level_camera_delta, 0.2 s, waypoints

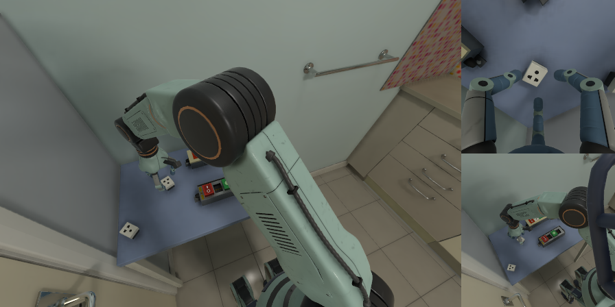R -252 562 367, 0 100 -1, -74 -1 -68, 61, tips 0 -39 146, 33 19 146, -33 20 146. Base. Camera 630, 0 76 66, 100 0 0

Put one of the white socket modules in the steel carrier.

R500511500501500500501t500500500i500500500m500500500
